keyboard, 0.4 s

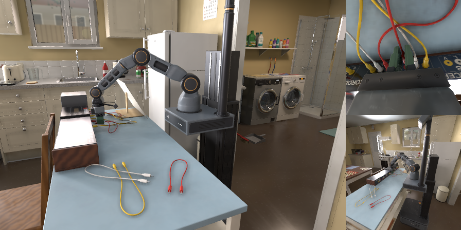R -444 422 1278, 1 100 1, 40 1 -92, 11. Base. Camera 472, 0 28 96, 100 -1 0

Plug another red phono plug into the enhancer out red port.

> a2 f1 s1 x11
